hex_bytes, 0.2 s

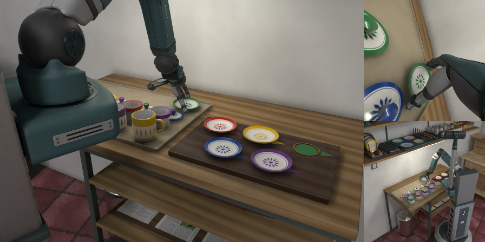R 13 457 1095, 37 93 3, 2 -4 100, 96, tips 17 -13 123, 22 106 123, 4 106 123. Base. Camera 484, 0 44 90, 100 0 0

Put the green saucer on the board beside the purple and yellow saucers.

7D480679680080080013D800800800800800800800800800800800800
